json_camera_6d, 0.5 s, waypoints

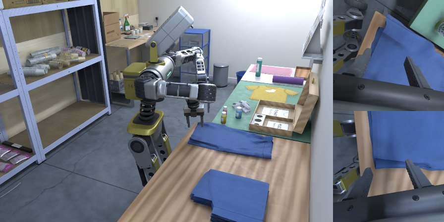R 167 80 1613, 13 87 47, 98 -4 -20, 66. L 227 -3 1778, 7 94 33, 98 -1 -17, 66. Base. Camera 893, -3 -90 -44
{"right": {"position": [0.167, 0.080, 1.613], "rotation": [0.155, -0.487, 0.860, 0.979, -0.043, -0.201], "gripper": 0.066}, "left": {"position": [0.227, -0.003, 1.778], "rotation": [0.160, -0.338, 0.927, 0.985, -0.008, -0.173], "gripper": 0.066}, "base": [0.000, 0.000, 0.000]}

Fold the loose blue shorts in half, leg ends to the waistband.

{"right": {"position": [0.160, 0.133, 1.662], "rotation": [0.370, -0.497, 0.785, 0.918, 0.068, -0.390], "gripper": 0.066}, "left": {"position": [0.223, 0.060, 1.810], "rotation": [0.370, -0.317, 0.873, 0.927, 0.071, -0.368], "gripper": 0.066}, "base": [0.000, 0.000, 0.000]}
